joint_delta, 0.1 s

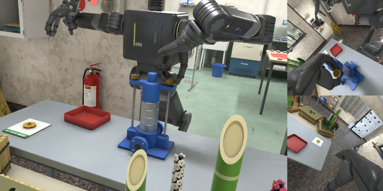R joints 116 96 -72 140 -86 91 -136, 291 -339 323, 0 0 -100, 100 0 0, 96, tips 15 -12 123, 21 106 124, 4 106 125, -13 107 122, -28 104 102. L joints 109 61 -99 83 133 -86 -75, 454 308 259, 0 0 -100, 13 99 0, 29, tips 15 -24 124, 24 -69 125, 6 -68 125, -10 -40 66, -21 -39 59. Torso joints 278. Base. Camera 1181 615 455, -83 -46 -31, -50 86 7

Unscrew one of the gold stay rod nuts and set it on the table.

R501500501499501501500500 L490400486392518326234501t499500500i500500500m500498500r500500500l500500500 B500500500
